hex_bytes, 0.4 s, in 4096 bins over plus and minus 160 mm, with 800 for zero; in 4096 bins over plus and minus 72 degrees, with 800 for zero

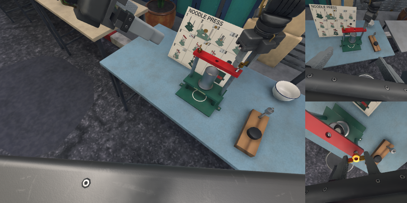R 328 365 387, 0 100 0, 99 0 12, 39. L -20 157 285, 69 64 34, 45 -1 -89, 110. Base. Camera 669, 0 85 52, 100 0 0

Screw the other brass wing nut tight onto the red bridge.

7F17EF86680C810800FE1800800800800800800000800800800
